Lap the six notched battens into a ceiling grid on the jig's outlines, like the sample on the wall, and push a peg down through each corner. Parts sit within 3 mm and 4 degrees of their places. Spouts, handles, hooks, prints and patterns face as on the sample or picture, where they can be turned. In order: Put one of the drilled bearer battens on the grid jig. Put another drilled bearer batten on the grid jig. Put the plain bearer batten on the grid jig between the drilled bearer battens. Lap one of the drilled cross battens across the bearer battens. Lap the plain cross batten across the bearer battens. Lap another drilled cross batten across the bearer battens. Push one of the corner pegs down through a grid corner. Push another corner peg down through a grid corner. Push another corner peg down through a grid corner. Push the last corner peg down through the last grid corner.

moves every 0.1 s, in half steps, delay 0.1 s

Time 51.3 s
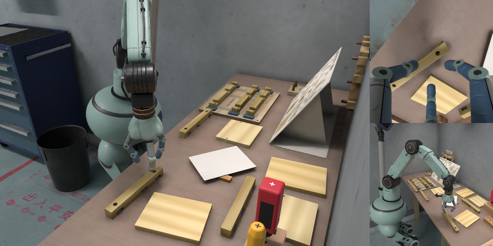C529 R468633428500600501595500470054t500465647i530518647m470517647e462523497

R459514437498538501500
R473518456498526501500
R484518475498516501500
R493510490
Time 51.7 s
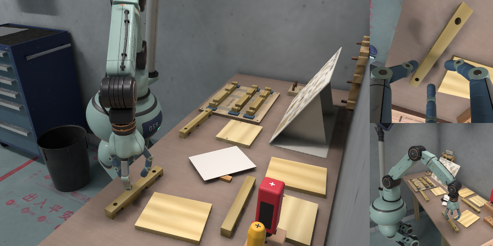C529 R460637416500600500585500447054t500465647i530518647m470517647e459529489

hold
hold
R500502500500500500500
R500504500
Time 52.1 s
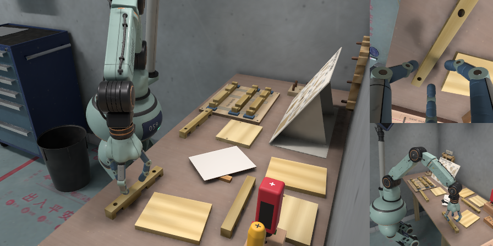C529 R460637415500600500584500445054t500465647i530518647m470517647e459529489

R502522499
R502540501
R502546499
R502540499
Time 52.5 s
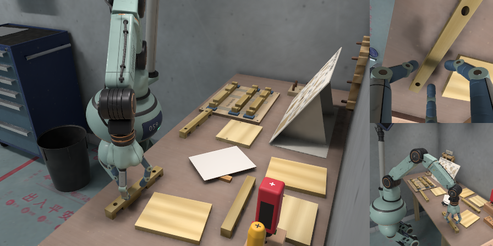C529 R460644415500600500583500445054t500465647i530518647m470517647e459533486

R500530500
R500516500
R498508501
hold
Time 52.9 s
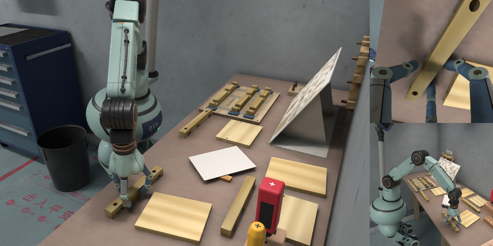C529 R460649415500600500584500445054t500465647i530518647m470517647e460535484

hold
hold
Rt500512500i490494500m510494500
hold
Rt500512500i489493500m511494500
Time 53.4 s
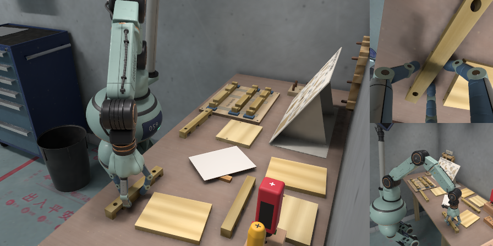C529 R460649415500600500584500445038t500474647i524514647m476514647e460535484

Rt500503499i497498499m503499499
Rt500506497i493495496m507495496
Rt500512494i486491492m513491492
Rt500516493i483489491m517489491
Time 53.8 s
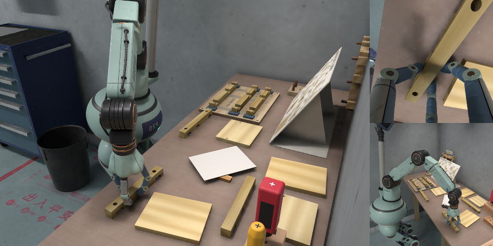C529 R460649415500600500584500445032t500475646i519513646m480513645e460535484

Rt500515494
R500490500t500516493i486489492m513490493
R500470500m512490493
R506450507500502500500i488490493
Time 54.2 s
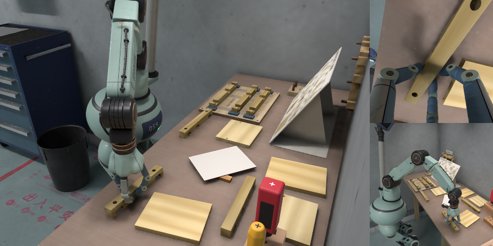C529 R460646415500600500584500445026t500476646i515512644m485512644e459533486

R514434521500506500500
R525436543501514502500
R540448565502522501500
R551466583502526499500
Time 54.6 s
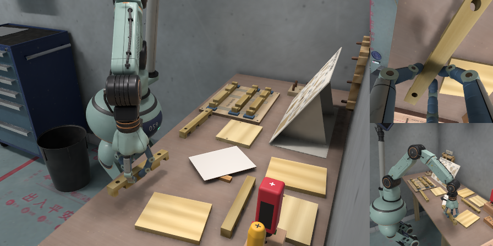C529 R466633424499600500577500437025t500476646i514512644m486512644e462523496

R554480591502528499500
R554488593502528499500
R556494590504530501500
R556498592504530501500
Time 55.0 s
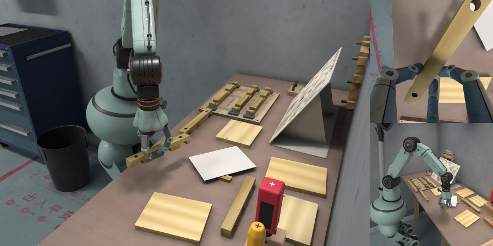C529 R478630444499600501562501421025t500476646i514512644m486512644e466514511

R556500592504530499500
R554500593502530499500
R554500591502528499500
R556500590504528499500
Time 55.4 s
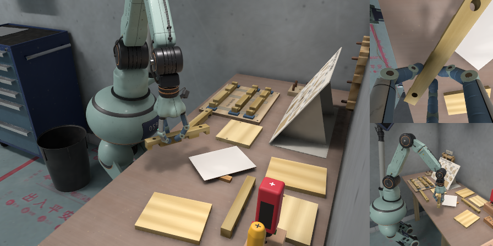C529 R490630464500600502543502409025t500476646i514512644m486512643e469509523

R556500592504530499500
R554500591504530499500
R556498590501530498500
R556498592501528498500
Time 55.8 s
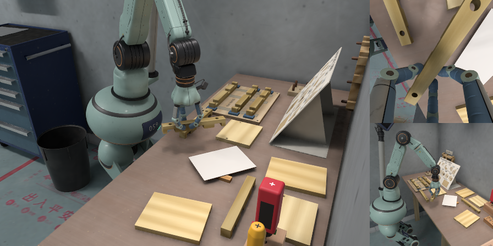C529 R502630485501600503521502402025t500476646i514512644m486512643e469505533

R556500592504528499500
R556500592504530499500
R556500592503530497500
R556500592503530497500
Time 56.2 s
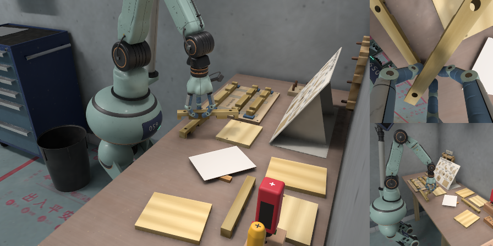C529 R514631505502600503499503400025t500476646i514512644m486512643e469503540

R556500592501530498500
R556500590501530498500
R558500591503530497500
R558502591503528497500
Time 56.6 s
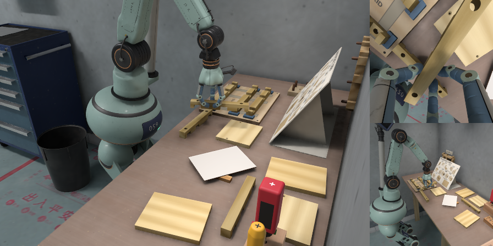C529 R527631525504600503476504403025t500476646i514512644m486512643e471503545

R558504591503528497500
R554506584503528497500
R547512576502524499500
R536516558502518499500
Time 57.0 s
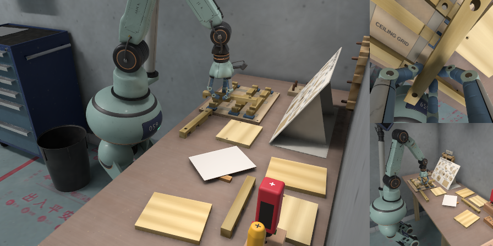C529 R538632544506600503457505410025t500476646i514512644m486512643e477505547

R523518537501512498500
R513514517501506498500
R506506507
hold
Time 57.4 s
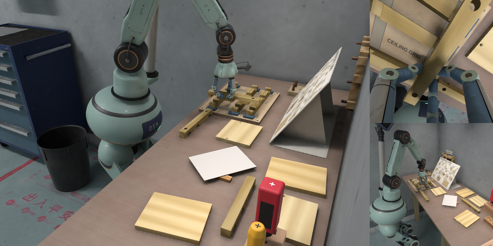C529 R541635549506600503452506413024t500476646i514512644m487512643e481507548

hold
R498506501502500499500
R496512501504500499500
R498516501
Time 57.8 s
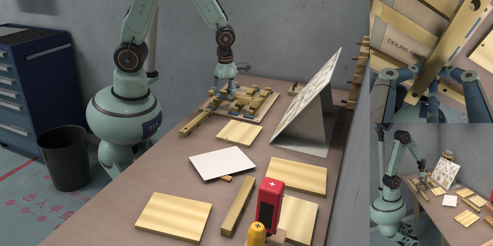C529 R541636550507600505452507413024t500476646i514512644m487512643e482507548

R499518498
R500520500
R500518500
R498518501
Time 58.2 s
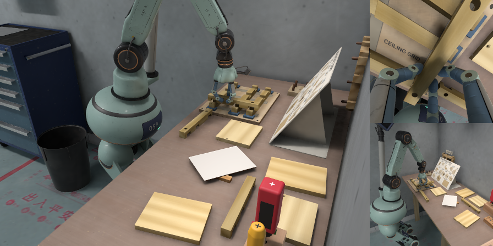C529 R541641549507600505452508413024t500476646i514512644m487512643e485508548

R498520501
R500520500
R500520500
R500518500
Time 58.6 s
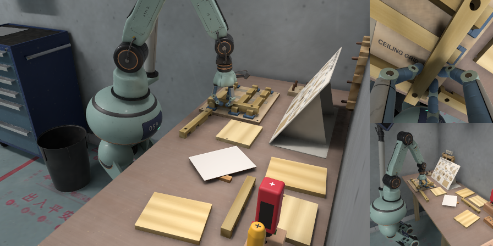C529 R541645549507600505452508413024t500476646i513512643m487512643e489510547

R500514500
R500508500
hold
hold
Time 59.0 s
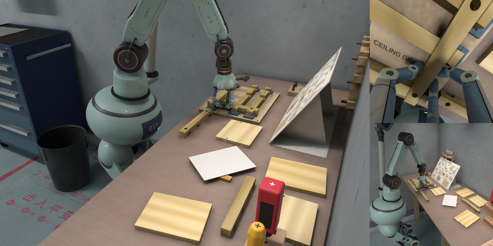C529 R541647549507600505452508413023t500476646i512512643m488512643e490511547

hold
Rt500508497i496495497m504495497
R500500500t500499500i499500500m501500500
R500498500t500498500i502501500m498501500
R500494500t500496500i504502500m496502500
R500480500
R501462496502502499500
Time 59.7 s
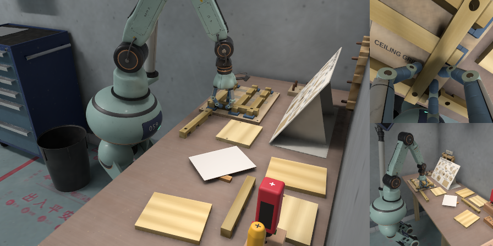C529 R541645549507600505452508413031t500471646i515514643m485514643e488510547

R500452473500510500500i505501502m496501502
R499452446498518501500i507500502m494500502
R497464420499526502500i507500502m493500502
R496478401499532502500i505500501m494500502
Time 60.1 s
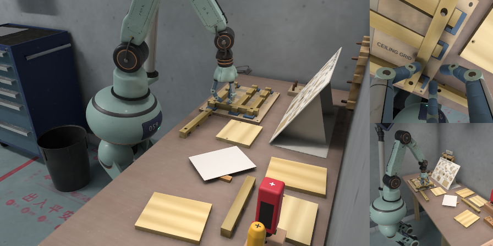C529 R540635538508600504441508420038t500471646i521514645m479515645e480507545

R498490394499534502500i504500501
R498496394499534502500
R498498392499534502500
R496500395499534502500m499500500
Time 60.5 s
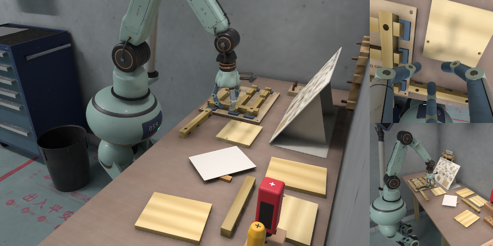C529 R540633515507600502422507438042t500471646i525514646m475515646e481508539

R496502395499534502500
R498502394497534503500
R498502392497534503500
R496502395499534502500
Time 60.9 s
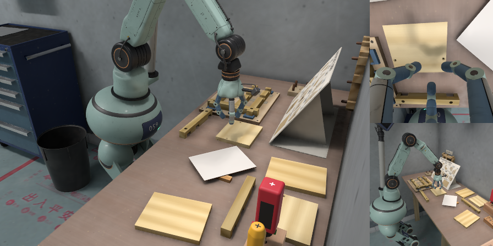C529 R539633491505600501408505460042t500471646i525514646m475515646e485512530

R496500395499534502500
R498500392499534502500
R498502394499534502500
R498502394499534502500
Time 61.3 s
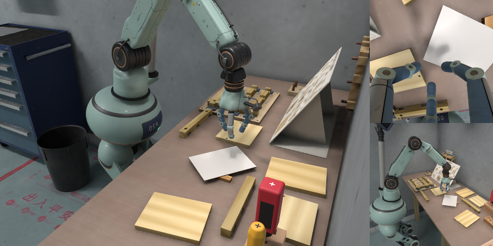C529 R538633468503600500401503485042t500471646i525514646m475515646e488519518

R498500394499534502500
R496502395498534501500
R496502395498534501500
R498502392501536502500
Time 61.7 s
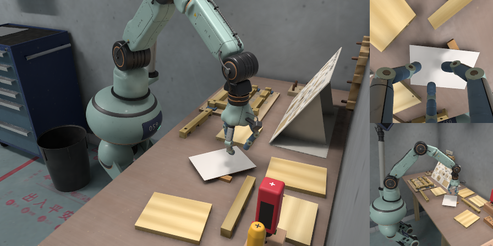C529 R537633444502600499401502512042t500471646i525514646m475515646e491529505

R498506394501534502500
R499510396501532502500
R498512407498530501500
R498514421498526501500
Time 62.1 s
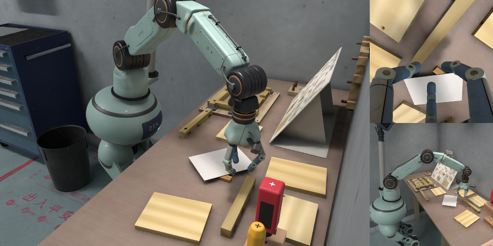C529 R536635422500600500407500537042t500471646i525514646m475515646e492545491

R499516448500516500500
R499518469500510500500
R500512487
hold
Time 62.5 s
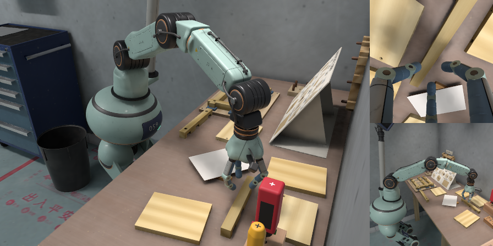C529 R536638414500600501411500545042t500471646i525514646m475515646e493555486

hold
hold
R502518499498500501500t500494500i505503500m495503500
R502534501
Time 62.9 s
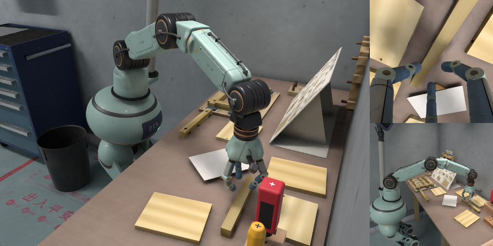C529 R536640414500600500411500545045t500469646i526515646m474515646e493555486

R502542501
R500538500
R500528500
R500518500
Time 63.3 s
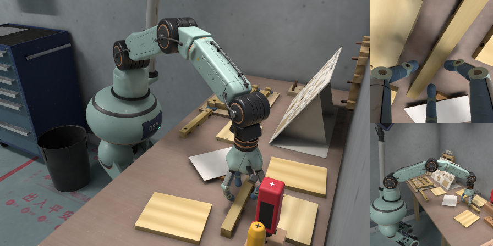C529 R536648414500600500411500545054t500465646i530517646m470518646e494558485

R500510500
hold
hold
Rt500505500i495498500m505497500
Rt500511500i490494500m510494500
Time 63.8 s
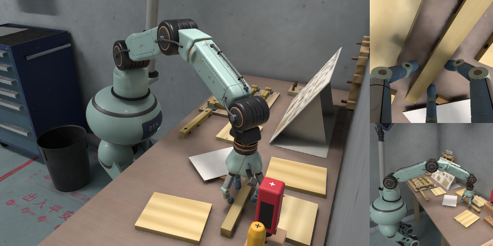C529 R536649414500600500411500545052t500466646i529517646m471517646e494559485

Rt500511500i490494500m510494500
Rt500512500i490494500m510494500
Rt500501499i498499499m502499499
Rt500506496i492495495m508495495
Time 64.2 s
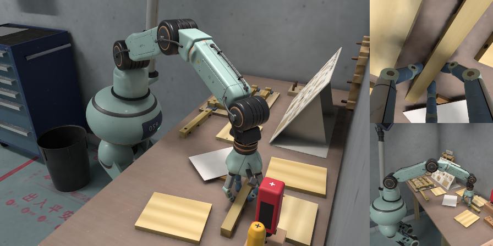C529 R536649414500600500411500545034t500475648i521513647m479513647e494559485

Rt500512494i486490492m514490492
Rt500514494i486490492m514490492
R500496500t500514495i487491494m514490493
R500480500t500515494m511491494
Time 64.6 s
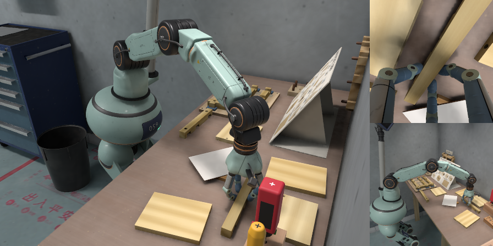C529 R536649414500600500411500545027t500475646i516511644m484512644e494559485

R501460502i490491495
R501442516500496500500i493491495m509490495
R504434536500490500500
R508442564499482498500
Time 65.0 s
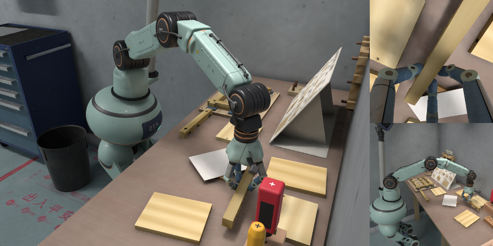C529 R537637418500600500409500541026t500475646i514511644m485512644e493550489

R511456588499476498500
R513472600498474501500i493490495m508489495
R511484603498474501500
R512492605500472500500
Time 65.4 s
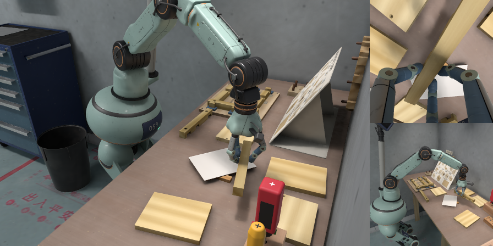C529 R539631439501600498403501523026t500475646i515511644m485511644e492532503

R512496605502472499500
R512498605502472499500i494489495m507488494
R512500605500472500500
R514500604500472500500
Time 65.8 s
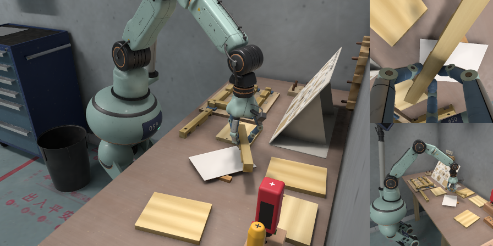C529 R542631462502600498400502501026t500474646i515511644m485511644e491521516

R514498604502474499500
R512498605501474498500i494490496m506488495
R512500605499472498500
R512500605500472500500
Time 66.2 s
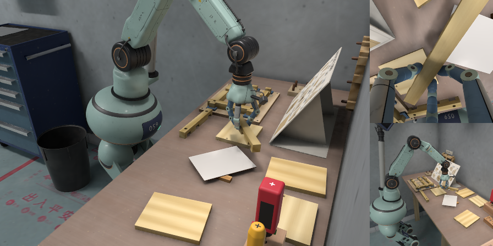C529 R545631486503600498402503480026t500474646i515511644m485511644e488515528

R514500604502472499500
R513500602502472499500i495489496m505488496
R512498605501472498500
R512498605501472498500
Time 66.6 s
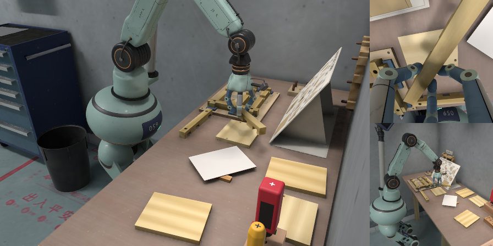C529 R548631509504600498408503460026t500474646i515510644m484510644e486511537

R512500605502472499500
R512500605502472499500
R514500604501474498500
R514500604501472498500t500516493i497489496m505488495
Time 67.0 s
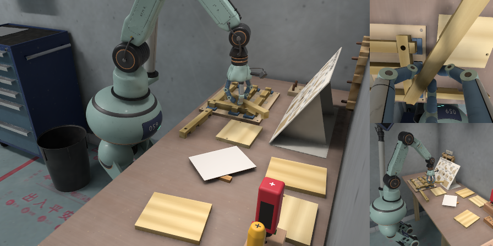C529 R551631532505600499419504441026t500474646i515510644m484510645e486509544

R512500605502472499500
R512500605502472499500
R514502606502472499500
R514504604501472498500
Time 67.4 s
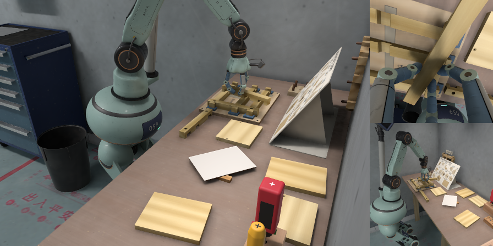C529 R554631556506600500434504425026t500474646i515510644m484510644e487509551

R513506602501474498500m504488496
R512508590504476499500
R510512576504480499500
R507518552502486499500t500517493i498489497
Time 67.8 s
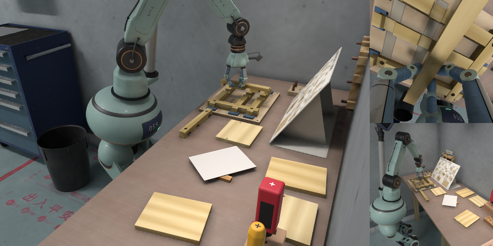C529 R557633576506600502448505414026t500473646i515510644m484510644e492511558

R505518530502492499500
R501510512
hold
R500500500
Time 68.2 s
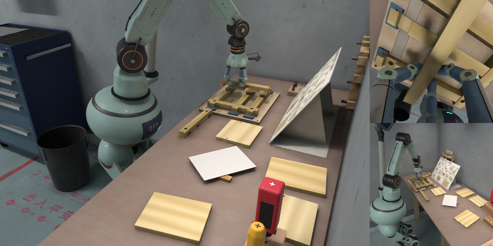C529 R557635580507600503452506413026t500473646i515510645m484510644e494513559

hold
R500500500
hold
R499502498
R501508496498500501500
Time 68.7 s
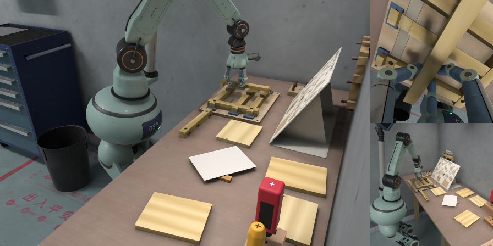C529 R557636580507600504451506413026t500473646i515510645m484510644e494513559

R501512496
R499516498
R500518500
R500518500
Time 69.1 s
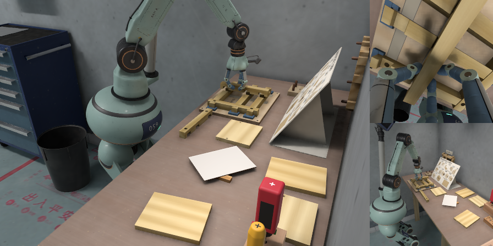C529 R557639579506600503452505413026t500473646i515510645m484510644e496514560

R500518500
R500518500
R500520500
R500520500
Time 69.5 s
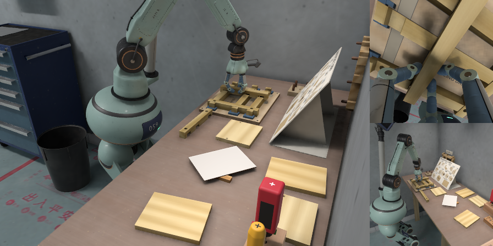C529 R557643579506600503451505413026t500473646i515510645m484510644e499516560

R500520500
R500520500
R500514500
hold
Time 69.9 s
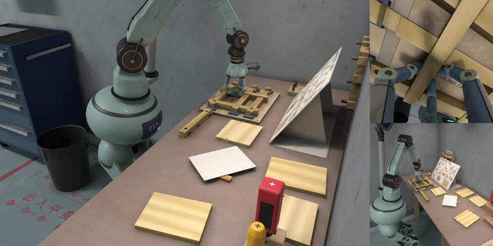C529 R557646579507600502451505413026t500473646i515509645m484510644e500517561

R500508500500500500500
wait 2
R500504500t500509497i499496499m502495499
Rt500501500i500501500m500500501
R499502498502500501500t500498500i502501500m498501500
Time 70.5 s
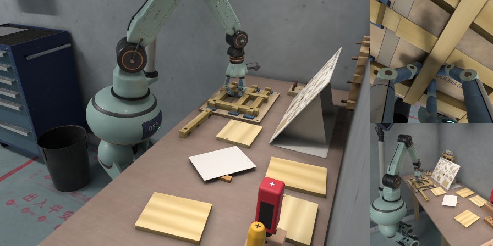C529 R557646579507600502451505413027t500473647i515510645m484510645e500517561

R499498498t500496500i504502500m496502500
R500488500
R500472500
R500454500t500502500i505502501m496502501
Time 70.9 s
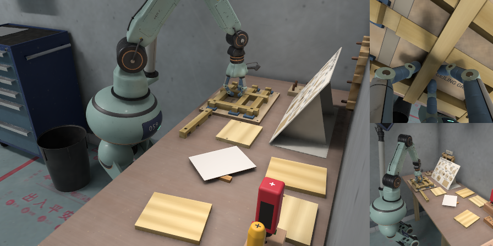C529 R557644579507600503451506413034t500469647i518512645m481512645e498516560

R500444500i506502501m495502501
R501442502i505502501
R501446502i504502501m497501501
R500460500m498501501
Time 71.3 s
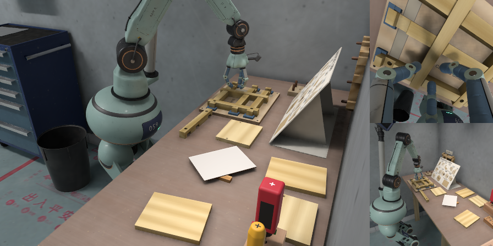C529 R557632579507600503451506413040t500471647i523514646m476514646e491511559

R500474500
R502488499
Rm499500500
R500500500
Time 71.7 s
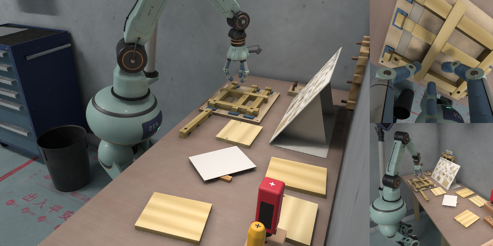C529 R557627579507600503451506413042t500471647i525515646m475515647e489510558

hold
R500500500
B500503500
B500508500
B500513500
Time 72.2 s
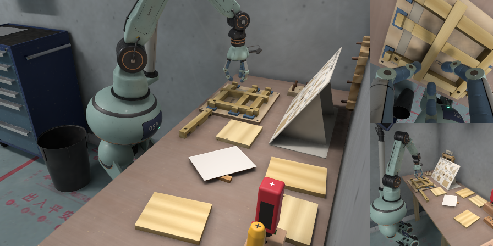C529 R557627580507600503451506413042t500471647i525515646m475515647e490510559

B499518500
B499523500
B499527500
B499530500
